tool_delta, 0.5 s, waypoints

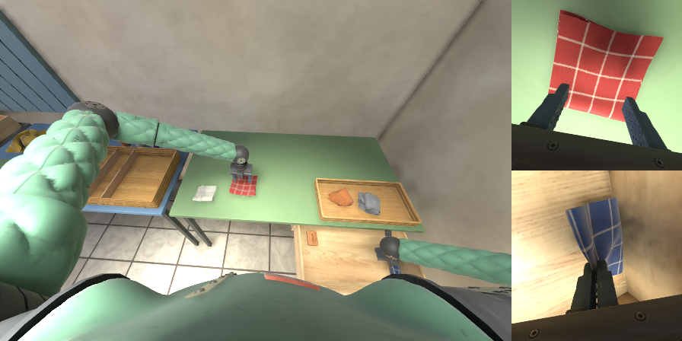R 662 946 173, 45 89 -3, 89 -46 -5, 4. L -78 790 541, -1 100 0, 100 1 -9, 69. Base. Head 0 52. Camera 1665, 0 79 61, 100 0 0

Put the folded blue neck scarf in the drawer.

R500440515489500500498 L500500500 B500500500 E501500
